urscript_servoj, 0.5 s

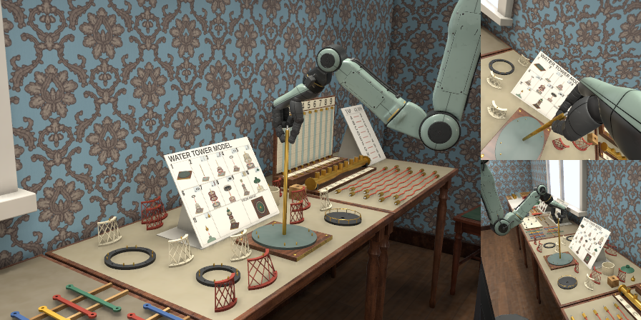R joints -33 2 126 -10 -92 13, 481 244 1087, 0 0 -100, 96 29 0, 1, tips 20 40 149, 22 68 150, 8 52 87, -13 49 78. Torso joints 828. Base. Camera -621 1232 1348, 78 -58 -22, -59 -80 1
servoj([-0.5813, 0.0368, 2.1958, -0.1695, -1.6076, 0.2235])
rq_move(252)
set_thumb([0.020, 0.040, 0.149])
set_index([0.022, 0.068, 0.150])
set_middle([0.008, 0.052, 0.087])
set_ring([-0.013, 0.049, 0.078])
set_torso([0.828])
set_base([0.000, 0.000, 0.0000])

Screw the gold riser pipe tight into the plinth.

servoj([-0.5831, 0.0378, 2.1965, -0.1704, -1.6098, 0.2246])
rq_move(255)
set_thumb([0.007, 0.045, 0.148])
set_index([0.035, 0.063, 0.150])
set_ring([-0.013, 0.049, 0.077])
set_base([0.000, 0.000, 0.0002])
